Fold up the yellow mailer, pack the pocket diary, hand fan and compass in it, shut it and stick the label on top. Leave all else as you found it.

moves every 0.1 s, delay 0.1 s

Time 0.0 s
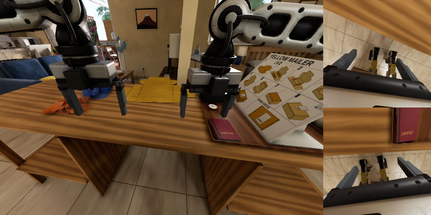C533 R530551313500600500600500502110e596508286 L459546309500600500600500503110e397503273 E499533

hold
R500498500 L500498500
R500493500e500493500 L500493500e500493500
R500486500e500486500 L500486500e500485500
R500480500e500480500 L500480500e500480500
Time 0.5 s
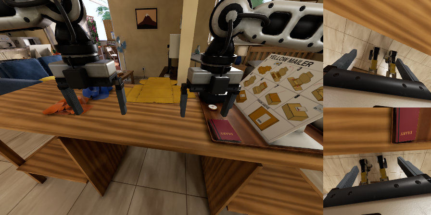C533 R530551313500600500600500502110e596508286 L459546308500600500600500503110e397503273 E499533

R500476500e499478500 L500476500e500478500
R500474500e499477500 L500474500e501477500
R500475500e499477500 L500475500e501478500
R500478500e500479500 L500478500e500479500
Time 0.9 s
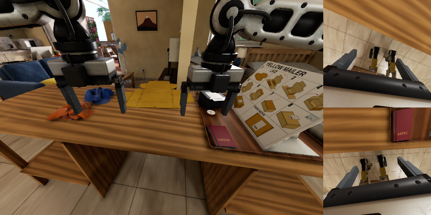C533 R530549313500600500600500502110e596509286 L459544309500600500600500503110e398504273 E499533

R500480500e500479500 L500480500e500479500
R500481500e500479500 L500480500e500479500
R500481500e500479500 L500480500e500480500
R500479500e500480500 L500480500e500480500
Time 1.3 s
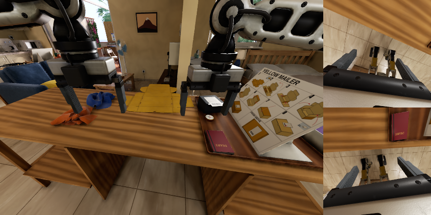C533 R530549313500600500600500502110e596508286 L459544309500600500600500503110e398504273 E499533

R500480500e500481500 L500481500e500480500
R500481500e500481500 L500481500e500480500
R500481500e500480500 L500481500e500480500
R500482500e501480500 L500482500e499481500
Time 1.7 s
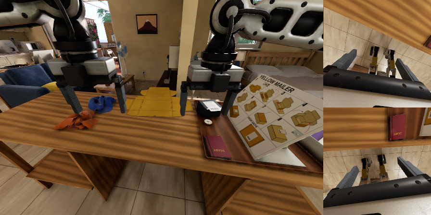C533 R530549313500600500600500502110e596508286 L459544309500600500600500503110e398504273 E499533

R500487500e501483500 L500487500e499483501
Re501491500 L500494500e499490501
R500499500
hold
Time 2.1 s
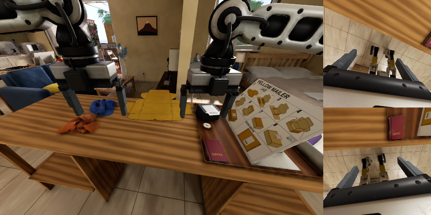C533 R530551313500600500600500502110e596508286 L459546309500600500600500503110e397503273 E499533

hold
hold
hold
R499500500
R497500499499501502500
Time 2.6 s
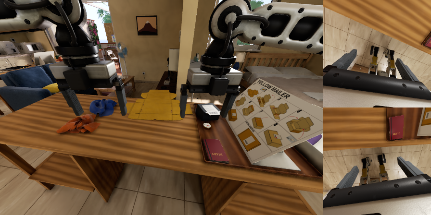C533 R530551313500600500600500502110e596508286 L459546308500600500600500503110e397503273 E499533

R493501497498502504500
R488502495497503507500
R483503492496504509500
R479503491494505512500e502504500
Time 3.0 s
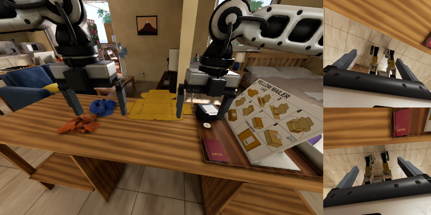C533 R527552312494600497600506500110e596509287 L459546308500600500600500503110e397503273 E499533

R475501489492507514500e503504500
R471498487491509516500e503506501
R468496485489510518500e504508501
R465493484486512520500e504509501
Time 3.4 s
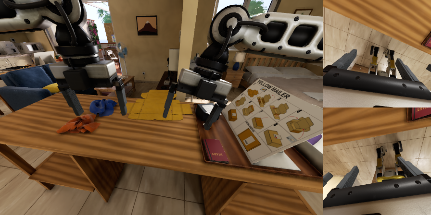C533 R515552306470595487595528485110e597511287 L459546308500600500600500503110e397503273 E499533

R463488485483514521500e504509501
R463482485480516522500
R463476487477518522500
R464471491474520523500e505513501
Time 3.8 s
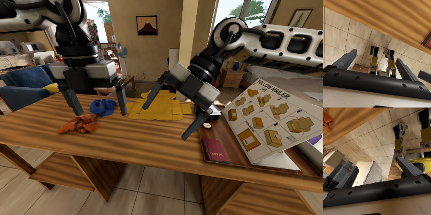C533 R499546300439575474577547456110e599515288 L459546308500600500600500503110e397503273 E499533

R467466497471522523500e505512500
R472462503468523523500e505514500
R476459510464523522500e506515500
R482459519461524522500e505516500
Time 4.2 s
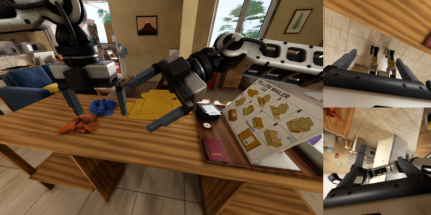C533 R486531299411537473540537416110e601521288 L459546308500600500600500503110e397503273 E499533

R489462528458524522500e506516499
R497467537456525521500e507517498
R504475544454525520500e506517498
R510485549452524519500
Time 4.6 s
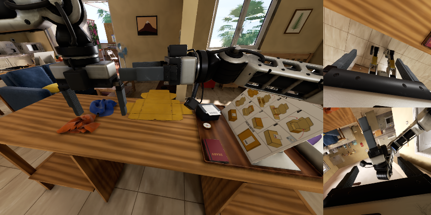C533 R481517310400502494506490401110e603527288 L459546308500600500600500503110e397503273 E499533

R514492551451524519500
R515495549451523520500
R516497546451521521500e495506504
R517500542452520523500e494503505
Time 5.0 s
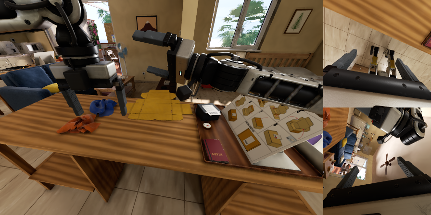C533 R487512331408484535488425435110e604533288 L459546308500600500600500503110e397503273 E499533

R519504537454520524500e492502506
R521512532456520525500e492503506
R523518527458521525500e494501505
R524523522460522524500e494500505
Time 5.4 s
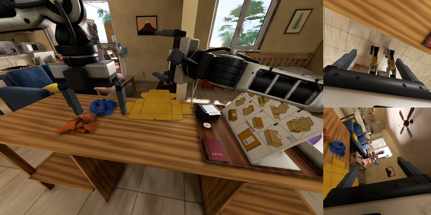C533 R496515349431495572516402509110e602534290 L459546308500600500600500503110e397503273 E499533

R525525516462522524500e494503505
R526528509464523523500e493503505
R526530504467524521500e493502505
R525530499471524518500e495501504
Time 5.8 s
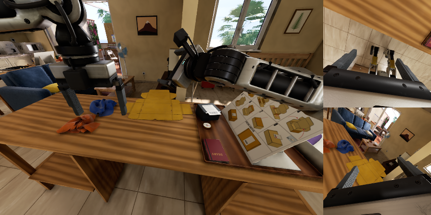C533 R505525355452518586551426544110e599535292 L459546308500600500600500503110e397503273 E499533

R524528494474524516500e494499504
R523526490476524515500
R522524488479523513500
R521523486481522510500
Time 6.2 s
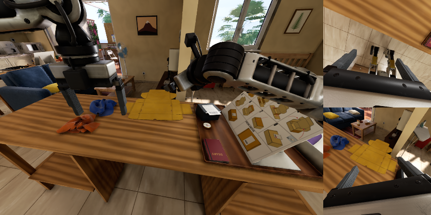C533 R517539352478547586585465541110e597535293 L459546308500600500600500503110e397503273 E499533

R520519485484521508500
R518516485486519507500
R516514486488517506500
R515511487490515504500
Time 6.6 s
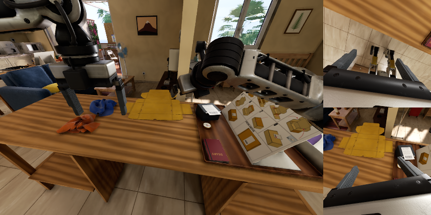C533 R525547346496564576597484519110e595536294 L459546308500600500600500503110e397503273 E499533

R513508488492513502500
R510506489494511502500
R508504491496509502500
R506503494497506501500
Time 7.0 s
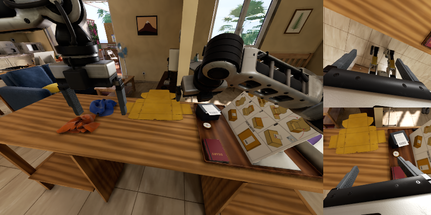C533 R530550341505572569599489504110e594537295 L459546308500600500600500503110e397503273 E499533

R503502497498503500500
R501501499
hold
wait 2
L502501499499499499500
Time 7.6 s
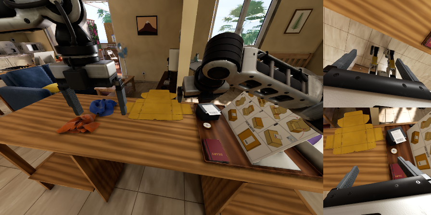C533 R532551339509574567599490498110e593537295 L459546308500600500600500503110e397503273 E499533

L506502497498498496500
L511502495497496493500
L516503491495494491500
L522503488493493488500
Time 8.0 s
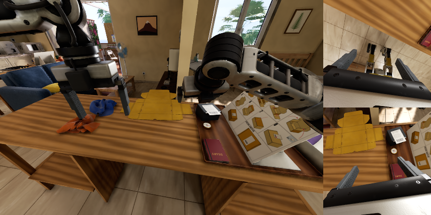C533 R532551339509574567599490499110e594537295 L463547307507600497599493507110e397504273 E499533

L526502486490491485500
L530499483487488483500
L534495481484485481500
L536490480481483479500
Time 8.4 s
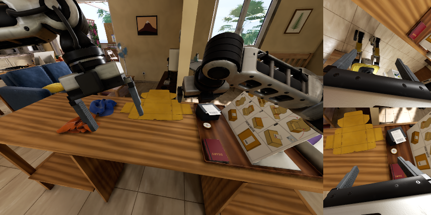C533 R532551339509574567599490499110e594537295 L473547301527595486595476522110e396508275 E499533

L537484480477480478500
L537477481472478478500
L536469484467477477500
L533462489462475478500
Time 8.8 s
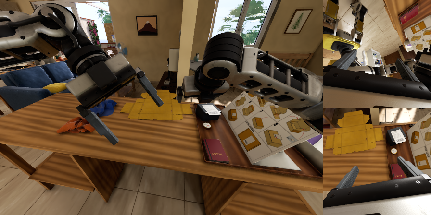C533 R532551339509574567599490499110e594537295 L491539292565569469568463563110e393514275 E499533

L528455497456474479500
L522452506451474479500
L515451516446475480500
L507454527442476481500
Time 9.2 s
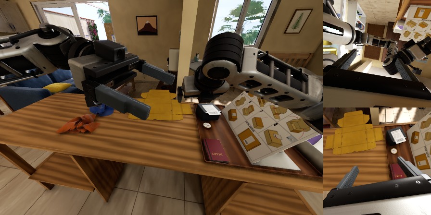C533 R532551339509574567599490499110e593537295 L502520292593521470530503595110e389521275 E499533

L500460538440477482500
L495470547438479483500
L491482552438481484500e495520498
L489494554440482484500
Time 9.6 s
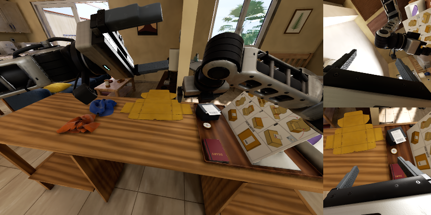C533 R532551339509574567599490499110e594537295 L501505309598481503513576564110e386528273 E499533

L487505553444482485500
L488514549448483487500
L489519545452483488500
L490524540455483489500e507504508
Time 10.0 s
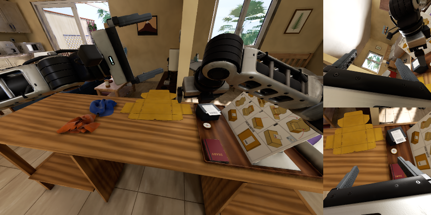C533 R532551339509574567599490499110e594537295 L496508331587480545525597494110e386535273 E499533

L491527535459482490500e507500509
L490527529463481490500e510500511
L489528524466480491500
L487529519468479491500
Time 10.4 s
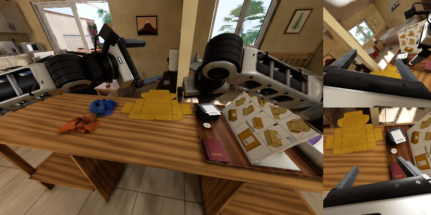C533 R532551339509574567599490498110e594537295 L492519345569503572547573451110e389536277 E499533

L486529514470479492500
L485528509472479492500
L483527504475478493500
L482526500477478494500
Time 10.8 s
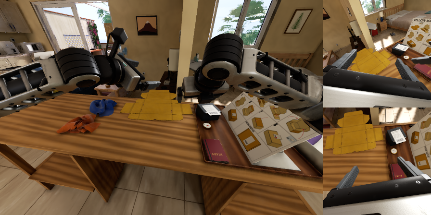C533 R532551339509574567599490499110e594537295 L485532350547530583572541444110e394537282 E499533

L483524497479478494500
L483522494481479495500e511501509
L483520492483480496500e512503509
L483518490485480497500e511501508
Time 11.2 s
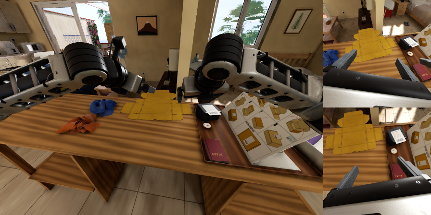C533 R532551339509574567599490499110e594537295 L479541349527549583589521459110e398537286 E499533

L483515489487481498500e510500507
L485512488489483499500e509499506
L486510489491485499500e508500505
L488508489492486500500e507500505
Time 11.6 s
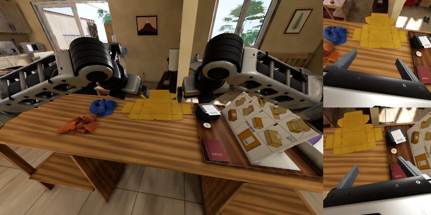C533 R532551339509574567599490499110e594537295 L471548344505566575598511484110e402537289 E499533

L489507490493488500500e506501504
L491505491495490500500
L492504493496492501500
L494502494497493501500
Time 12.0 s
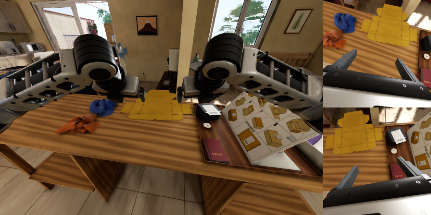C533 R532551339509574567599490499110e594537295 L467550339493572569600510500110e404537290 E499533

L496501496498495500500
L498501498
hold
hold
L500500500
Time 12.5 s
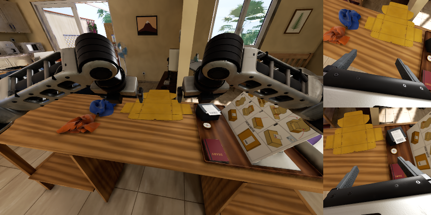C533 R532551339509574567599490499110e594537295 L465551338489574566599510506110e405537291 E499533

B500500503
B500500513
B500500526
R499500500 L499500500 B500500538
B500500549
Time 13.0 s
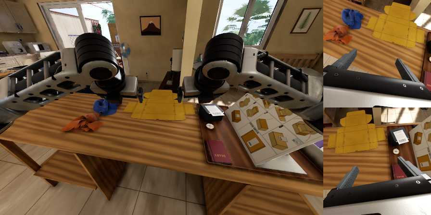C533 R532551339509574567599490499110e593537295 L465551338489574566599510506110e405537291 E499533

R499500500 L499500499 B500500558
L499500499500499500500 B500500566
R499500500 L499500500 B500500572
B500500575
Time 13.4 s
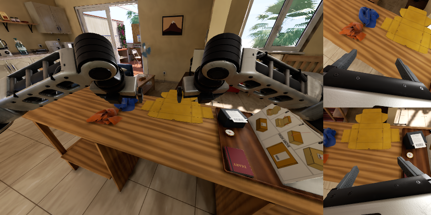C533 R531551339509574567599490499110e591537298 L465551338489574566599510506110e403537288 E499533

B500500577
B500500576
B500500573
B500500567
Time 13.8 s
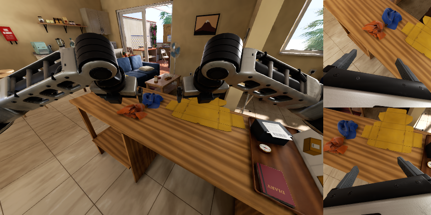C533 R531551339509574567599490498110e593537295 L465551338488574566599510507110e405537291 E499533

B500500560
B500500551
B500500540
L501500500 B500500528
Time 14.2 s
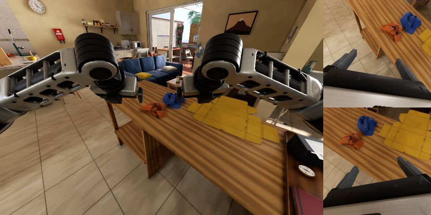C533 R531551339509574567599490498110e593537295 L465551338488574566599510506110e405537291 E499533

R501500500 B500500516
R502500500 L502500500 B503500505
B512500500
B526500499
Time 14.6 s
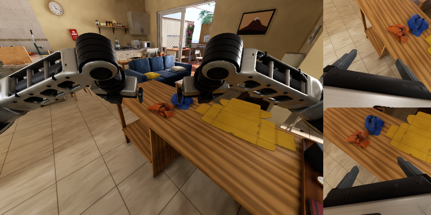C533 R532551339509574567599490498110e594537296 L465551338488574566599510506110e406537291 E499533

B540500500
B551500500
R500501501 B558500500
B560500500
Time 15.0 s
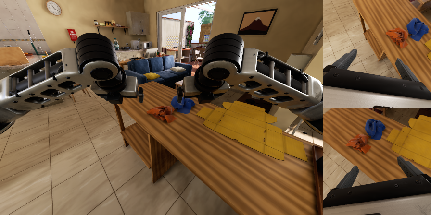C533 R532551339509574567599490499110e594537295 L465551338488574566599510507110e406537291 E499533

L500500501500501500500 B559500501
B554500501
B546500500
B535500500
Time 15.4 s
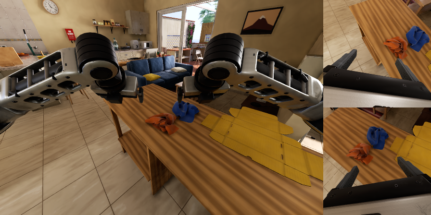C533 R532551339509574567599490499110e593537298 L465551338489574566599510506110e405537293 E499533

B521500500
B507500499
B501500493
L500499498 B502500482
